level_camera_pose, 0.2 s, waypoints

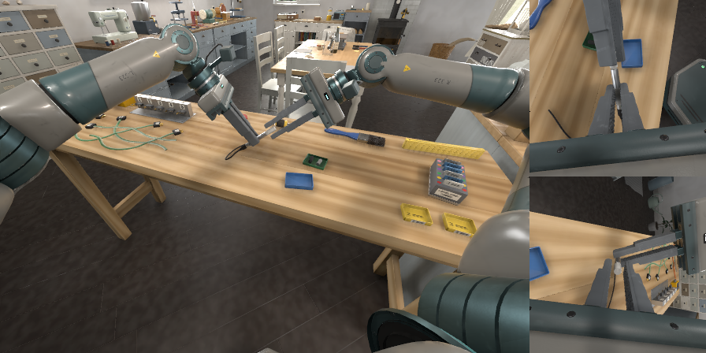R 21 269 490, -82 57 1, -52 -75 42, 21. L -30 297 490, 58 82 0, -1 0 -100, 10. Camera 419, 0 66 75, 100 0 0
R505567372418557501448425542021 L493574373558582500499500400010

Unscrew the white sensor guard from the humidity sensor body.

R505567373418558500472459587021 L493574373558582500499500400000
